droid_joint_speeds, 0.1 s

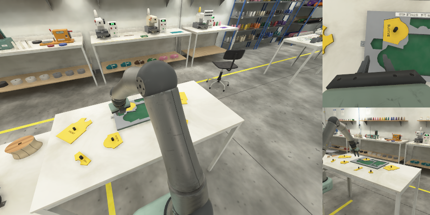R joints -1 29 13 101 -17 26 17, 642 114 76, 42 6 -90, 14 -99 0, 39. Torso joints 472. Base. Camera 9 115 631, 68 -31 -67, -41 -91 0

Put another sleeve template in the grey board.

[-0.55, -0.37, -0.27, 0.58, -0.15, -0.15, 0.65, 0.65, 0.000, 0.000, 0.000, 0.00]
